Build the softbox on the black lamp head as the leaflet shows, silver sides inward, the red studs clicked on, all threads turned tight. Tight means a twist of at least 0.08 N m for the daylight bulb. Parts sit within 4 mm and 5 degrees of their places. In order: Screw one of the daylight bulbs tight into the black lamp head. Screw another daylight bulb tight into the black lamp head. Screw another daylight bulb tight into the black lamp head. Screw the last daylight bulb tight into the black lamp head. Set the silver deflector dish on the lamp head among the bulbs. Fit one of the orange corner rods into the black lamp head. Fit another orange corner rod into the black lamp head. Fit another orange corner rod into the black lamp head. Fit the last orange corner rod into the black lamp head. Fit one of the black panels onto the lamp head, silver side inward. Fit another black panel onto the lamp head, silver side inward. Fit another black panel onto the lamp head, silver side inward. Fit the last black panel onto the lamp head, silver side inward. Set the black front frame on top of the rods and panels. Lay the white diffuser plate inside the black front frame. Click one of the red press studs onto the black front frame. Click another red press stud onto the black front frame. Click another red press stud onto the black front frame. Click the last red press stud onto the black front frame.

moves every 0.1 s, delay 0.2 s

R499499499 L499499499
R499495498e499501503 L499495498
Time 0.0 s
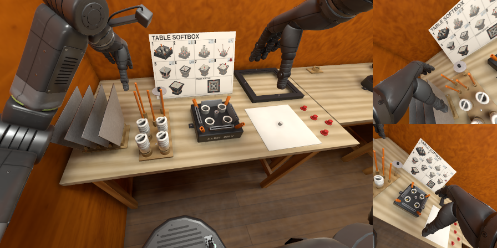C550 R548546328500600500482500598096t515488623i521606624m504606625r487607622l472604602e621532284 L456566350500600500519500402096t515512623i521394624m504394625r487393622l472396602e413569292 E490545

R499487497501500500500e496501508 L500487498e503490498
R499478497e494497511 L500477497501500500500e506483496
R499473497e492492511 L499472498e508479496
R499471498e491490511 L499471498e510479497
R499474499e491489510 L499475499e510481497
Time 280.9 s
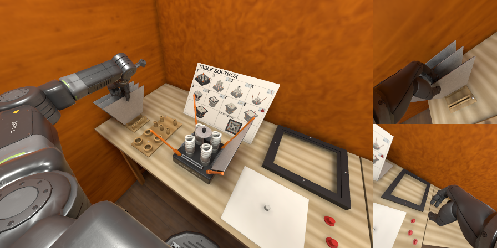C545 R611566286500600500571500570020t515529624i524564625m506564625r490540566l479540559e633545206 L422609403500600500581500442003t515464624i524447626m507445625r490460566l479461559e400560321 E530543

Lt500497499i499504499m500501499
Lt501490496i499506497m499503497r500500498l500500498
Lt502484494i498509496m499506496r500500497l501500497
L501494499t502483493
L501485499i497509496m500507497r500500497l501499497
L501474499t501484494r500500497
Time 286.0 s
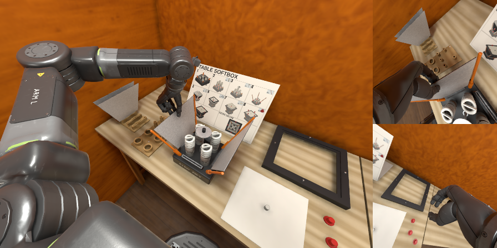C545 R611566286500600500571500570020t515529624i524564625m506564625r490540566l479540559e632545206 L490600361524596484579471447000t515462624i523449625m506448625r490457556l478458551e423539333 E530543

hold
L499501499t501492497i499505498m500504498
Lt499500500i500501500m500501500
Lt500501500i500499500m500499500
Lt500501500i500498500m500498500
Lt500501500i500497500m500497500
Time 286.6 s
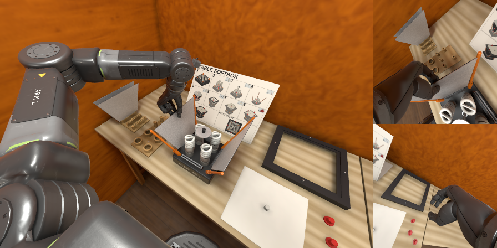C545 R611566286500600500571500570020t515529624i524564625m506564625r490540566l479540559e632545206 L490601361525596484579471447000t515463624i524448626m507448625r490457556l478458551e423540333 E530543

Lt500502500i500497500m500497500
L500499499t500509500i500489500m500490500r500502503l500501503
Lt500507500r500501503
Lt500504501r500502507l501502506
Lm500497501l501501503
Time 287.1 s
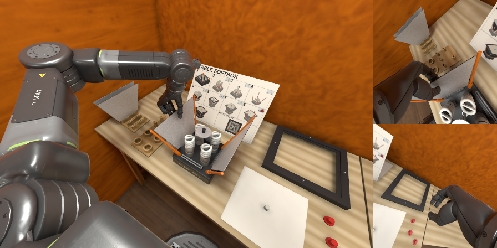C545 R611566286500600500571500570020t515529624i524564625m506564625r490540566l479540559e632545206 L490601360524596484579471447016t514470624i524439626m507439625r490458558l478459553e423540333 E530543

Lt501500500r500500504
L498494500t501501500i500499500m500498501r500500502l500500502
L496486502m500499500r500500502
L493477504t500501500i500499500e497491496
L490470506500500501500l500500502e494487494
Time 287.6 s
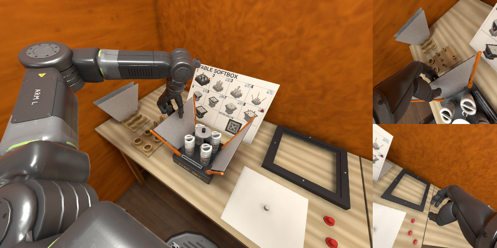C545 R611566286500600500571500570020t515529624i524564625m506564625r490540566l479540559e632545206 L489598361525596484579470447021t515471625i524435626m507435626r490459565l478460558e422539333 E530543

L485463509r500501501
L478457514502500502500l501500501
L468457521503501503500
L459461526503501504500e484487487
L452469529503500505500e482489486
